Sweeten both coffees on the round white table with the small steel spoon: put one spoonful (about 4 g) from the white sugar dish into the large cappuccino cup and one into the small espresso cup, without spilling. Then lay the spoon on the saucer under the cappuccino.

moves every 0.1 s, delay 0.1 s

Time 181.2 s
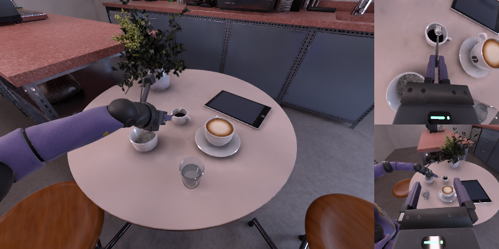C543 R555512293423507563563495577068e590563255 L484581348540563566590487458006e431545271

L500497498491495491500
L501496498489495489500
L501496498488495487500
L500497498487494487500
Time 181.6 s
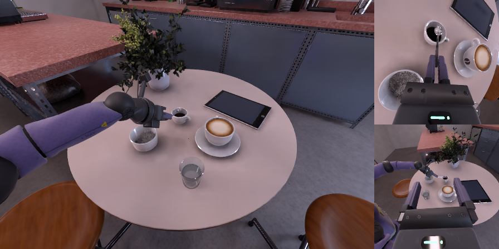C543 R555512293423507563563495577068e590563255 L484580348546566559589468467006e432545272

L500497498487494488500
L500497499488494488500
L500497499489494487500
L499497499489494487500
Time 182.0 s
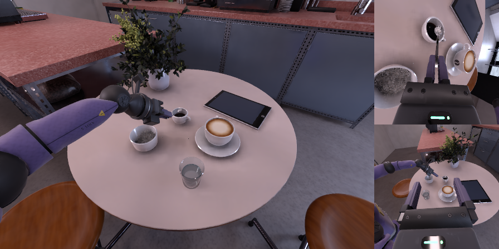C543 R555512293423507563563495577068e590563255 L484579348554567551583446484006e434546273

L499497499489493487500
L500497499490492487500
L499497499490492487500
L499498500490492487500
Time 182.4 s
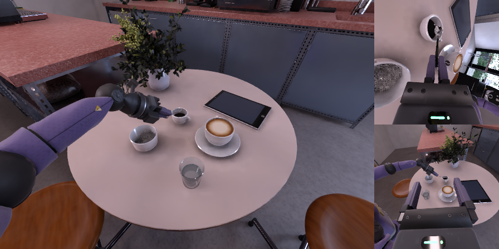C543 R555512293423507563563495577068e590563255 L484578348562564546571430502006e435547273

L499498500491492487500
L499496499491493488500
L496486498494499494500
L494476496498506502500
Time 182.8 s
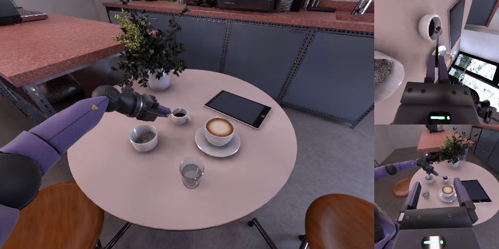C543 R555512293423507563563495577068e590563255 L484578349568559545557420519006e436549273

L490474494500511507500
L487479491501513510500
L486485488501514511500
L485490486501514512500
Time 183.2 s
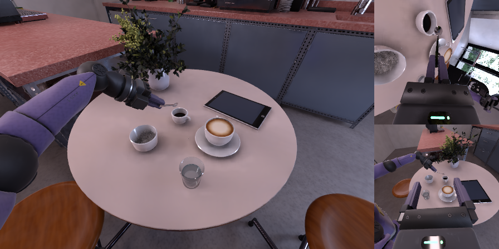C543 R555512293423507563563495577068e590563255 L479567347567566533567427509006e438542275

L484493485502514512500
L484495484502515511500
L485496484501515511500
L485496485501515511500
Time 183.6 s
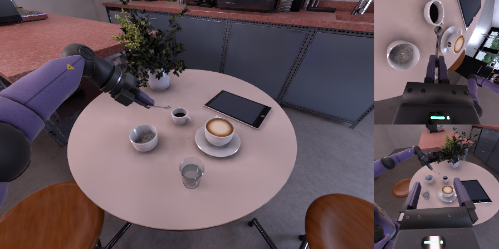C543 R555512293423507563563495578068e590563255 L472565342561577520579440491006e439536276

L486497485501514512500
L487497484502514512500
L487497483502515511500
L486498483501515511500
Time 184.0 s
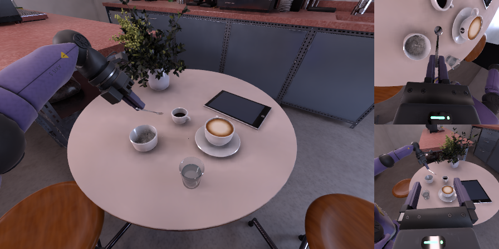C543 R555512293423507563563495578068e590563255 L466563336549586510585455472006e440532276

L487499484501514511500
L488499484501514511500
L489499484501514511500
L489501484501514512500
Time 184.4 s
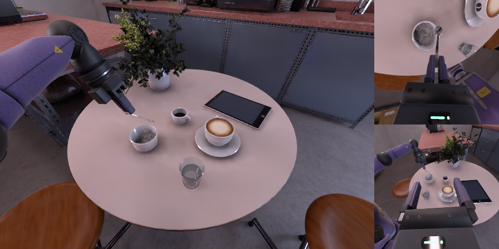C543 R555512293423507563563495578068e590563255 L462563331537593502583468455006e438529275

L489504484501515511500
L490507485502514510500
L493508488501511509500
L495507491500508507500
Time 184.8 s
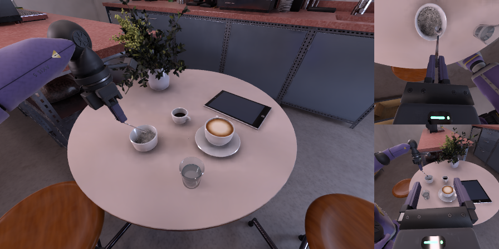C543 R555512293423507563563495578068e590563255 L457565325519598498575484436006e433529273

L497503494500505503500
hold
hold
L500500498
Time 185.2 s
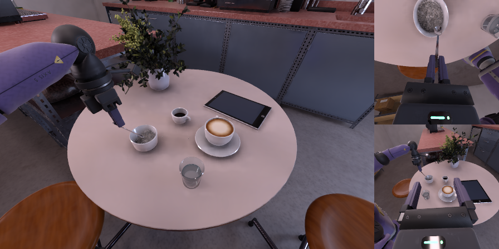C543 R555512293423507563563495578068e590563255 L456567324514599497571488431006e432529272

L500501498
L500506498500500501500
L500512498
L502519498500501501500
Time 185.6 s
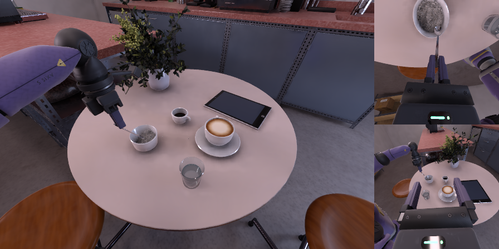C543 R555512293423507563563495577068e590563255 L456569324513599497571488431006e432530272

L502522499500501502500
L503519500499500502500
L504514500
L503509499501495498500
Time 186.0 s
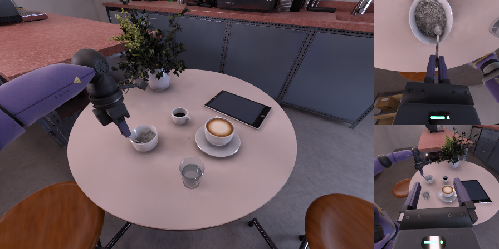C543 R555512293423507563563495577068e590563255 L458578324511599495571489431006e433534273

L502506498503490495500
L503505497504488492500
L503504497505486490500
L502504497507485491500
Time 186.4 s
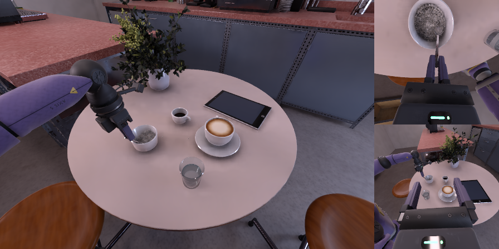C543 R555512293423507563563495578068e590563255 L459581324520598502580485441006e429537271

L501505498508486492500e483505488
L501504499507487493500
L501503499507487494500
L501503500508488497500
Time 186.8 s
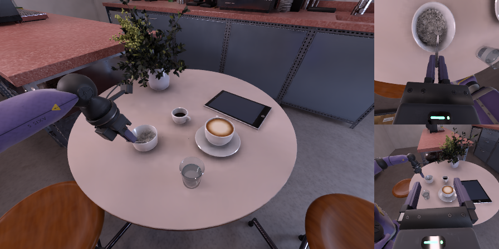C543 R555512293423507563563495578068e590563255 L460583324529594518589481458006e422539266

L501504500509491500500
L500503501510496503500
L499503501512500504500
L499502500515503504500
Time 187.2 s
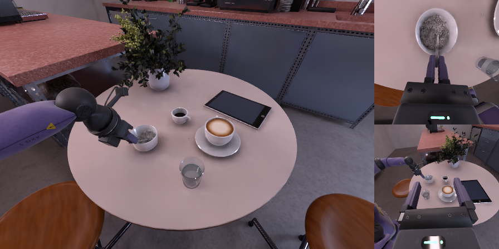C543 R555512293423507563563495578068e590563255 L460585325525590534593488465006e418540262

L499501499516505502500
L499500497515504500500
L498499496513502497500
L498499496512501495500
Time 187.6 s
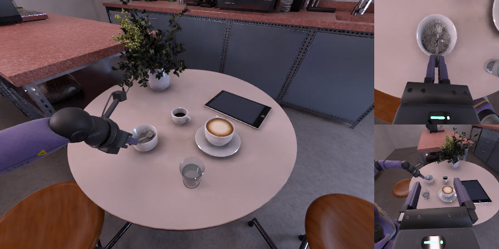C543 R555512293423507563563495578068e590563255 L460585325526581553591498458006e413543257

L498499495512500494500
L497497495510500495500
L497495494506500497500
L496492493503500498500
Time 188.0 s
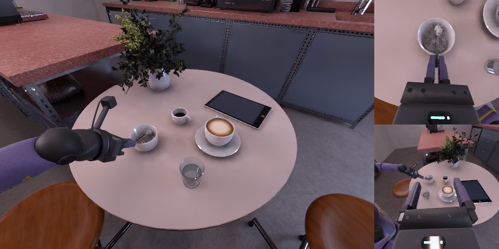C543 R555512293423507563563495578068e590563255 L459584323532569565591498458006e409546250

L496491492503500499500
L496493492507500497500
L496495494511500495500
L500494498512500494500
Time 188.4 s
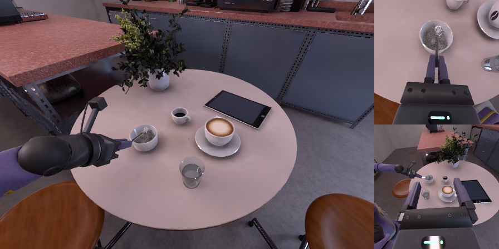C543 R555512293423507563563495578068e590563255 L458581321534562570591498458006e406546245

L506492504510501494500
L513490511508501496500
L517489517507500497500
L521491521504500498500e514505525
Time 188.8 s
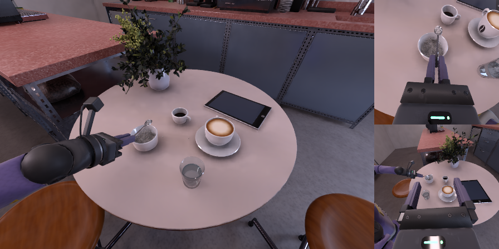C543 R555512293423507563563495577068e590563255 L462578324539549578590498456006e406549243

L523493523502500499500e518502529
L524496524501501500500e521502530
L524498524e523502529
L524499524499500500500
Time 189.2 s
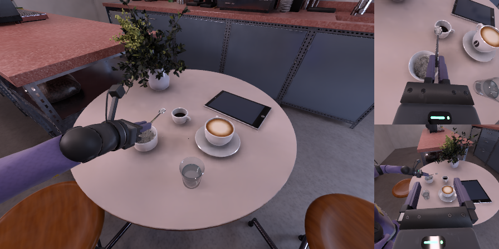C543 R555512293423507563563495577068e590564255 L472576335540547579590498455006e413551254

L523499524498500501500
L520504520494500501500
L516508515489500501500
L510510509487500501500
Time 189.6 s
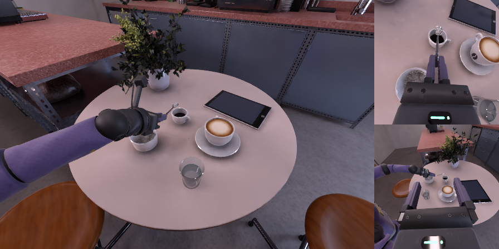C543 R555512293423507563563495577068e590563255 L480577344540551576589496455006e424550266

L504509504488499501500
L502506500491499500500
L501504499495500500500
hold
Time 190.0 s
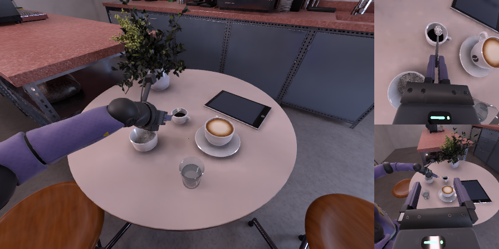C542 R558513294423507563563495577068e593565256 L487582349539564566590489457006e434548272

hold
hold
hold
hold
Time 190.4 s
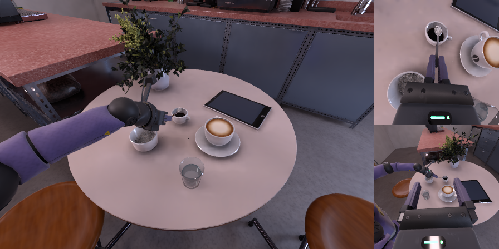C542 R559513294423507563563495577068e593565256 L487583349539565566590489457006e434548272

L500498498496499497500
L500498498493497494500
L501497499491495491500
L501496499489495488500
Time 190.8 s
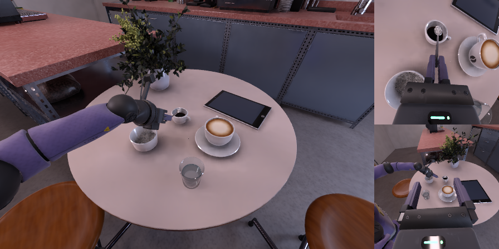C542 R559513294423507563563495577068e593565256 L487582349541566563590483460006e435548273

L500496498488495488500
L500496498488494488500
L500497499487494488500
L500497499488494488500
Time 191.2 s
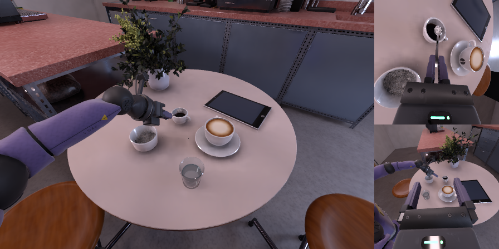C543 R555512293423507563563495577068e590563255 L484580348549569553587458475006e434547272

L500496499489494487500
L500496499489494487500
L499497499489493487500
L499498500489493487500
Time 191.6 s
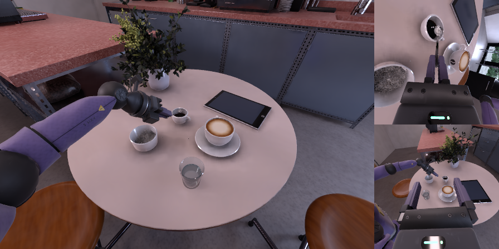C543 R555512293423507563563495577068e590563255 L484579348558568546579439491006e436548273

L499498500490493487500
L500497499491492487500
L500497499491492487500
L499496499491493488500
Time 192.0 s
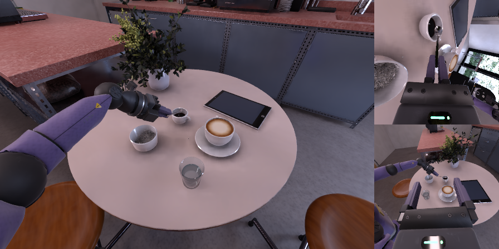C543 R555512293423507563563495577068e590563255 L484578349565563543567426508006e438549274

L497487498493497494500
L495477496495501501500
L491475491499506507500
L486478486503510510500
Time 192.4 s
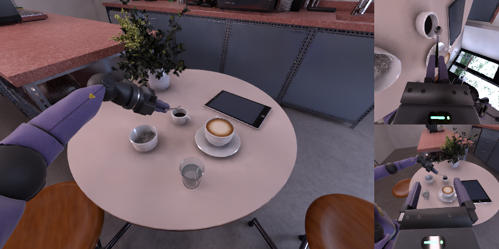C543 R555512293423507563563495577068e590563255 L483573349569561539559422520006e439546275

L480486480507511511500
L478496476510511510500
L478500476509512510500
L478500477507512512500
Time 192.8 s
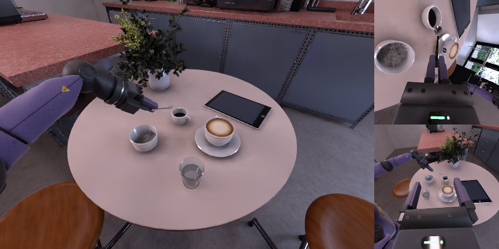C543 R555512293423507563563495578068e590563255 L476567342564568535572431503006e430543271

L481498479503511513500
L483496482500511514500
L486494486497510515500
L489493488495509516500
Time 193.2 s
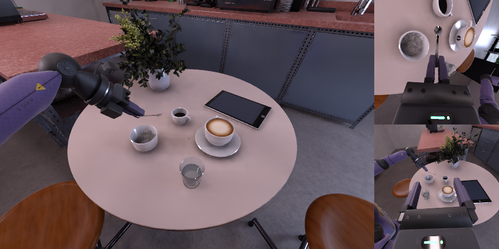C543 R555512293423507563563495578068e590564255 L467566333553580528585449485006e423540267

L491493490493508516500
L493493491492506515500
L494494492492506515500
L495495493492506515500
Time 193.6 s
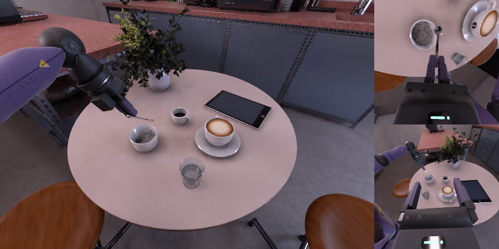C543 R555512293423507563563495577068e590564255 L463564330538591515592465481006e428533270

L496496492492507515500
L496498491492507515500
L495502491493507515500
L495505490494507515500
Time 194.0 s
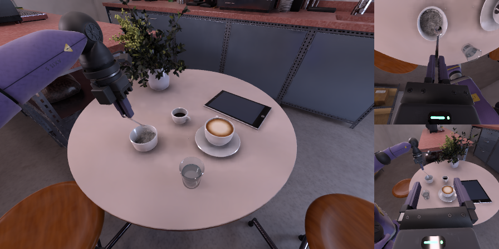C543 R555512293423507563563495577068e590563255 L461562327513599499595487473006e436528274

L495506490496507511500
L496507491498506508500
L498505494499503504500
hold
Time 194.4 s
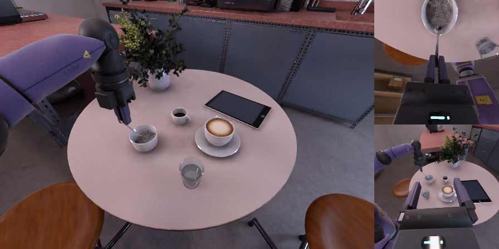C542 R558513294423507563563495577068e593565256 L463566325497600493593500464006e443528276

hold
hold
L499506498
L498514498
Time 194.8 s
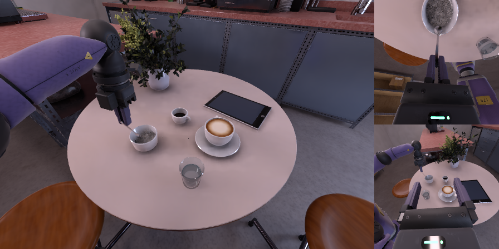C543 R555512293423507563563495577068e590563255 L460566324497600493594500465006e440527275

L498519498
L498522498
L498519498501500499500
L499515499504500498500
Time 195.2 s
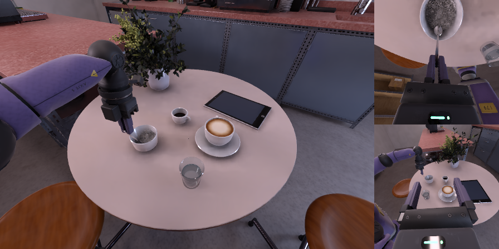C543 R555512293423507563563495577068e590563255 L459574324497600492594500465006e438531275

L499511498509500497500
L499509497512500495500
L499507497514500494500
L499506498515500494500
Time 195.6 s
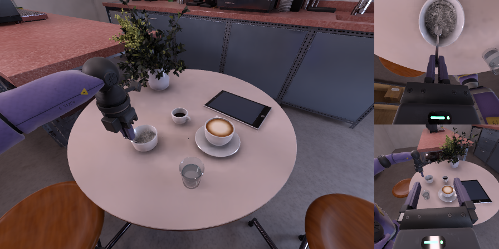C543 R555512293423507563563495578068e590563255 L459580323503600507593500464006e431535272

L500506499514500494500e482505488
L500506500512500494500
L500505501511500495500
L501505502511500496500
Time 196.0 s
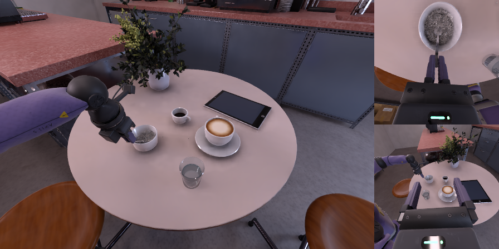C543 R555512293423507563563495578068e590563255 L459582324510596525593499464006e422537266

L501505502511500496500
L501504502511500495500
L500503500511500495500
L499501499512500495500
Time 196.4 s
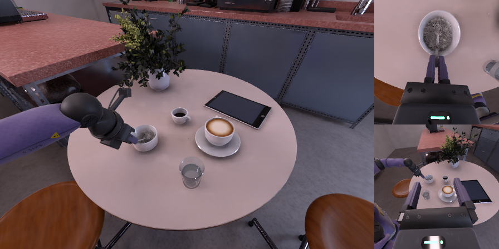C543 R555512293423507563563495578068e590563255 L460585325517589542593499464006e417541262

L498500498513500495500
L498499496513500495500
L498499495513500495500
L499499495512500495500
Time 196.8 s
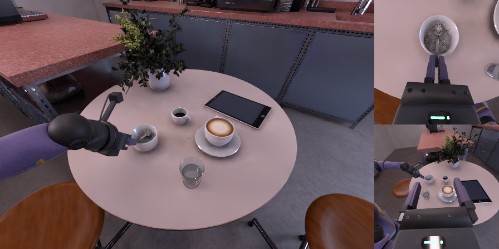C543 R555512293423507563563495578068e590563255 L459585325523578558593499464006e412544255

L499497494509500496500
L498495494506500497500
L497492493504500498500
L496491492503500499500
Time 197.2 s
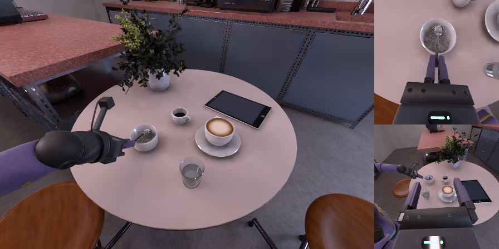C543 R555512293423507563563495578068e590563255 L459584323527569567593498464006e409547249

L496493492507500498500
L498495493511500495500
L502494497512501495500
L506492504511501495500
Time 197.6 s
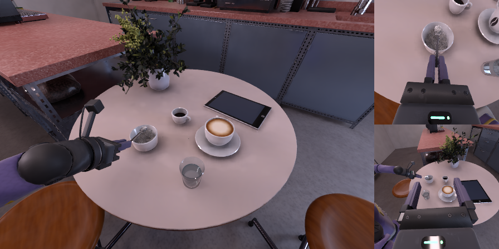C543 R555512293423507563563495578068e590563255 L458581320530558575593498464006e406547243

L512490512509501496500
L517489517507502497500
L521491521504502499500e514502525
L523494524502502499500e517499529
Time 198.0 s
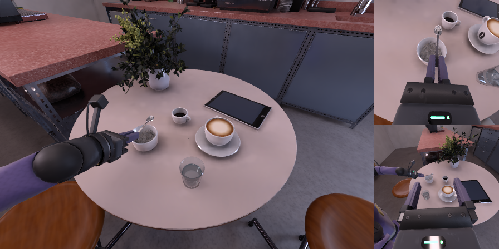C543 R555512293423507563563495577068e590563255 L464577326535547581592498461006e408551246

L523496525500502500500e520500529
L524497524500503500500e522500528
L524498524500503500500
L523499524498502500500
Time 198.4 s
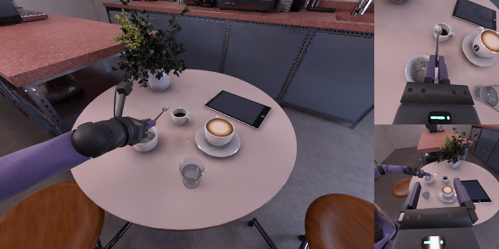C543 R555512293423507563563495577068e590564255 L473576336538547580591498458006e416551258

L519504520493501501500
L515509515489501501500
L509510509488501501500
L505509504488500501500
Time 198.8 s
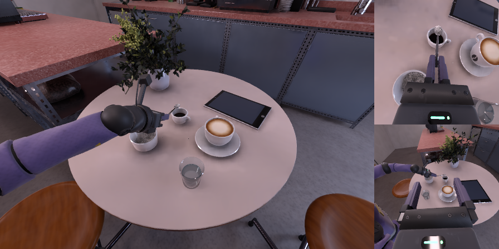C542 R559513294423507563563495577068e593565256 L486580348540557572589494456006e430549269

L502506500491500501500
L501503499495500500500
L500501499
L500500498499500500500
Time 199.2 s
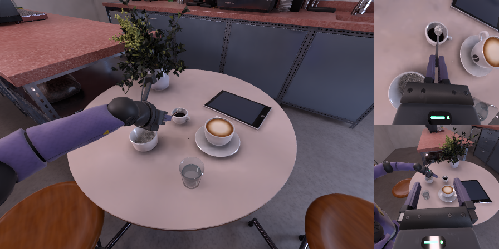C542 R558513294423507563563495577068e593565256 L487582349539565565590489457006e434547273

hold
hold
hold
hold
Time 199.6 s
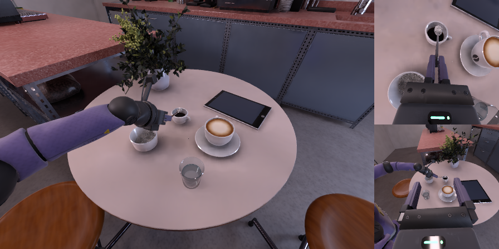C542 R559513294423507563563495577068e593565256 L487582349539565565590489457006e435546273

hold
L500499498497498497500
L500498498493496493500
L500497498490495490500
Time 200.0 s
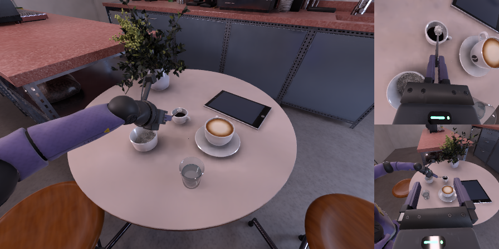C542 R559513294423507563563495577068e593565256 L487582349540566563590485459006e435546273

L500496499489495489500
L501496499488495488500
L501496498487494487500
L500496499488494487500
